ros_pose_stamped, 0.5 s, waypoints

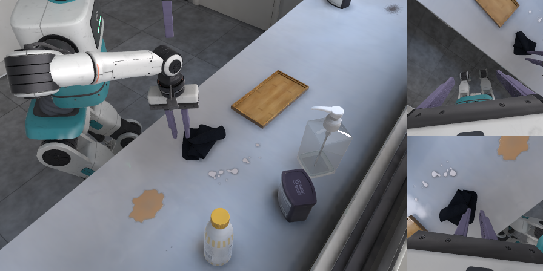R 378 -351 51, 8 -1 -100, -98 15 -9, 26. L 369 -51 242, 0 0 -100, 0 -100 0, 128. Camera 365 -1037 816, 8 66 -75, 99 -12 0
right_pose: {position: {x: 0.3776, y: -0.3510, z: 0.0512}, orientation: {x: -0.651, y: 0.758, z: -0.033, w: 0.027}}
right_gripper: {position: 0.0260}
left_pose: {position: {x: 0.3690, y: -0.0512, z: 0.2416}, orientation: {x: 1.000, y: 0.000, z: 0.000, w: 0.000}}
left_gripper: {position: 0.1280}

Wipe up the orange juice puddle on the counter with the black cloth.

right_pose: {position: {x: 0.3790, y: -0.3486, z: 0.0448}, orientation: {x: -0.651, y: 0.758, z: -0.032, w: 0.028}}
left_pose: {position: {x: 0.3691, y: -0.0511, z: 0.2416}, orientation: {x: 1.000, y: 0.000, z: 0.000, w: 0.000}}
